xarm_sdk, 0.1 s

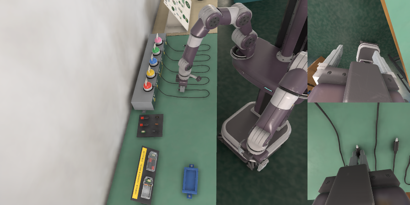R 424 -315 14, 13 -12 -98, -70 -71 0, 10. L 498 263 101, 0 0 -100, 0 -100 0, 94. Base. Camera 902 432 1097, -21 -58 -79, -80 56 -20
right.set_servo_cartesian([424.0, -315.2, 14.3, -179.7, -10.4, -44.7])
right.set_gripper_position(95)
left.set_servo_cartesian([498.3, 263.4, 101.5, 180.0, 0.1, 0.0])
left.set_gripper_position(850)
base.move(0.0, 0.0, 0.0)

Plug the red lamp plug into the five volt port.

right.set_servo_cartesian([423.2, -316.6, 17.6, -179.8, -10.4, -44.6])
right.set_gripper_position(0)
left.set_servo_cartesian([498.2, 263.2, 101.7, 180.0, 0.1, 0.0])
base.move(0.0, -0.1, 0.0)
